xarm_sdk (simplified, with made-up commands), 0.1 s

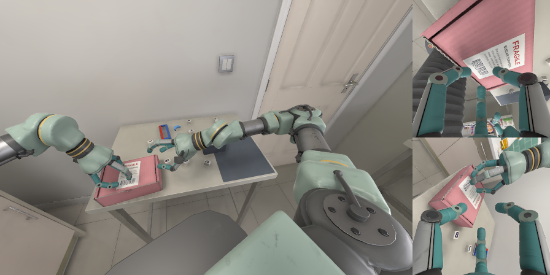R 467 -73 1026, 47 78 -41, 79 -16 59, 60, tips 0 -38 147, 33 19 147, -33 19 146. L 494 65 965, -16 -31 -94, 97 -24 -8, 43, tips 0 33 147, 26 -14 146, -22 -13 146. Base. Camera 98 -46 1405, 63 -39 -67, -53 -85 0
right.set_servo_cartesian([466.7, -73.5, 1026.5, 124.8, -44.0, 123.4])
right.set_gripper_position(356)
right.move_thumb(0.0, -37.8, 146.7)
right.move_index(32.7, 18.8, 146.6)
right.move_middle(-32.7, 19.0, 146.4)
left.set_servo_cartesian([494.0, 64.9, 964.8, -175.0, 19.5, 77.6])
left.set_gripper_position(255)
left.move_thumb(0.0, 32.6, 146.7)
left.move_index(26.3, -14.1, 146.0)
left.move_middle(-22.2, -12.7, 146.4)
base.move(0.0, 0.0, 0.0)

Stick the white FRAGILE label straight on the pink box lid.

right.set_servo_cartesian([466.1, -73.9, 1026.8, 124.7, -44.0, 123.4])
right.set_gripper_position(357)
right.move_thumb(0.0, -37.7, 146.7)
right.move_index(32.8, 19.0, 146.6)
right.move_middle(-32.8, 19.2, 146.3)
left.set_servo_cartesian([507.2, 121.1, 998.7, -174.9, 19.5, 77.7])
left.set_gripper_position(367)
left.move_thumb(0.0, 38.6, 146.7)
left.move_index(33.3, -19.1, 147.0)
left.move_middle(-32.8, -19.1, 146.3)
